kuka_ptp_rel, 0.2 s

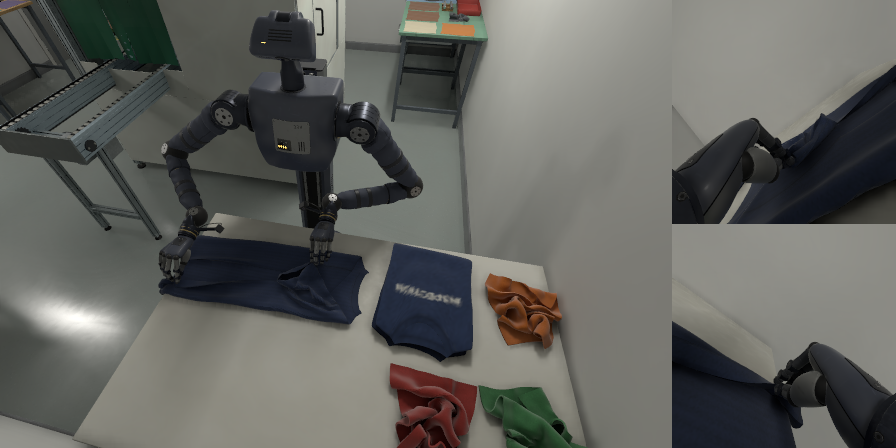R joints 4 57 -38 113 -41 -41 96, 542 -299 860, 67 -1 -74, 74 -2 67, 0, tips 15 43 125, 22 54 127, 3 51 126, -13 47 122, -28 49 109. L joints -10 39 -54 132 -63 -63 80, 387 126 862, 67 -1 -74, -74 2 -67, 0, tips 11 -53 120, 21 -47 124, 4 -57 125, -13 -47 122, -28 -49 109. Torso joints 703. Base. Camera 989 329 1767, -64 -14 -75, -20 98 -1

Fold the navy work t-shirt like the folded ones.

R: PTP_REL {A1 -0.13, A2 0.05, A3 0.05, A4 0.07, A5 -0.07, A6 -0.02, A7 0.07}
L: PTP_REL {A1 -0.33, A2 -0.04, A3 -0.18, A4 0.13, A5 -0.45, A6 -0.13, A7 0.04}
L: GRIP(0.5)
